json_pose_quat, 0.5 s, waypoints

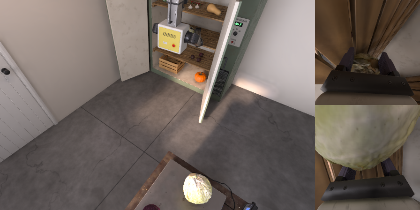R 766 3 131, 64 37 -67, 73 -1 69, 64. L 784 178 137, 62 -39 -68, 72 -6 69, 64. Base. Camera -1669 -822 1295, 58 35 -74, 53 -85 1
{"right": {"position": [0.766, 0.003, 0.131], "rotation": [0.131, 0.598, 0.692, 0.383], "gripper": 0.064}, "left": {"position": [0.784, 0.178, 0.137], "rotation": [0.379, 0.716, 0.571, 0.133], "gripper": 0.064}, "base": [0.000, 0.000, 0.000]}

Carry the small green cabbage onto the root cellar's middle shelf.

{"right": {"position": [0.761, -0.018, 0.140], "rotation": [0.131, 0.598, 0.691, 0.384], "gripper": 0.094}, "left": {"position": [0.783, 0.200, 0.148], "rotation": [0.379, 0.716, 0.571, 0.132], "gripper": 0.094}}
